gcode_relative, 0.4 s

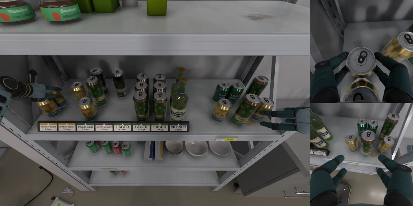R 417 -402 208, 70 9 -71, 14 -99 0, 75, tips 19 -46 131, 19 46 131, -19 46 131, -19 -45 131. L 671 531 93, 70 -6 -71, -9 -100 0, 54, tips 19 35 130, 19 -35 131, -19 -36 131, -19 36 131. Base. Head 0 45. Camera 135 1 556, 70 0 -71, 0 -100 0

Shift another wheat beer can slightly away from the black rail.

T1 G91 G1 X0.2 Y0.3 Z0.0
T2 G91 G1 X1.0 Y0.5 Z5.2 A0.0 B0.3 C0.0 S39.5
